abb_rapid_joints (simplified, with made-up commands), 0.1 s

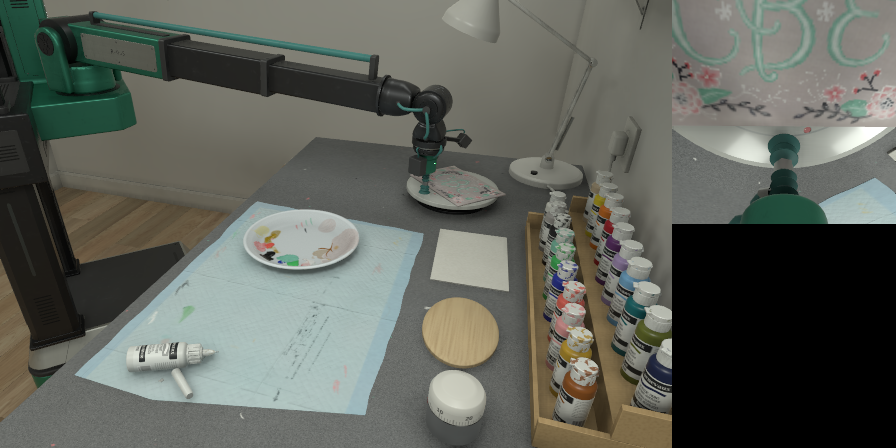R joints 52 86 249 236 0 -86 -65, 646 -756 28, 0 0 -100, 22 -98 0, 0. Torso joints 526. Camera 45 -1517 479, 40 78 -48, 89 -45 0
MoveAbsJ [51.8,86.1,248.7,236.2,0.0,-86.0,-64.5], v10, fine, tool0;
g_MoveTo 0.0;
Set_torso [526.3];

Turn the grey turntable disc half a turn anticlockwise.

MoveAbsJ [52.6,86.1,260.0,247.7,0.1,-86.1,-84.8], v500, fine, tool0;
